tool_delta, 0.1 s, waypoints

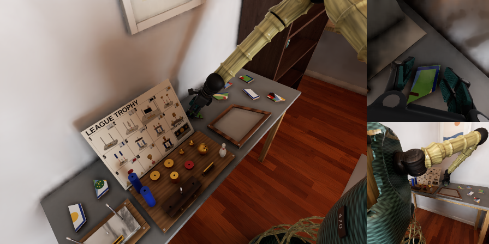R -11 727 746, -50 85 15, 28 -1 96, 71. Camera 755, -6 74 67, 100 8 0

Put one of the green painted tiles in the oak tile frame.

R498500504499500501499
